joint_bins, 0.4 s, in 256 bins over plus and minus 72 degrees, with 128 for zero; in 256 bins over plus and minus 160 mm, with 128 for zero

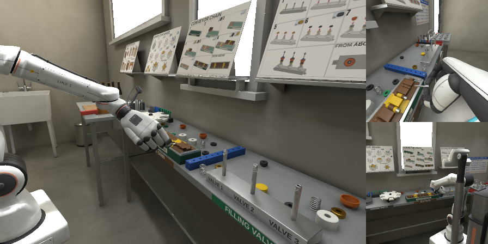R joints 8 -15 131 -76 56 129, 531 -220 74, 60 -15 -79, -22 -97 1, 0, tips 24 52 154, 26 79 156, 9 64 89, -14 60 79, -31 60 72. Torso joints 267. Base. Camera 22 -755 364, 73 64 -25, 66 -75 1

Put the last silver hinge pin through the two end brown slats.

120 139 130 110 137 163 0 128 128 128 128 128 128 128 128 128 128 128 128 128 128 128 128 128 128 128
